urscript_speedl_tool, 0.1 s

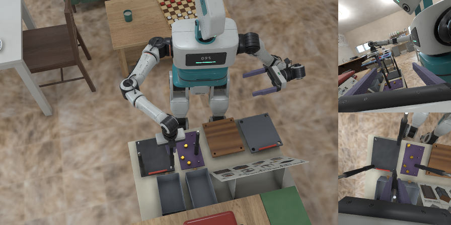R -36 1590 747, 0 100 0, 97 0 22, 17. L 364 1486 1059, -97 7 -23, -22 19 96, 128. Base. Camera 1819, -3 85 52, 100 3 0

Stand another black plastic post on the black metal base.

speedl(in_tool([0.007, -0.017, 0.067, -0.03, -0.01, -0.25]), a=5) # right
rq_move(255) # right
speedl(in_tool([0.000, 0.000, 0.000, 0.00, 0.00, 0.00]), a=5) # left
rq_move(0) # left
set_base([0.000, 0.000, 0.00])
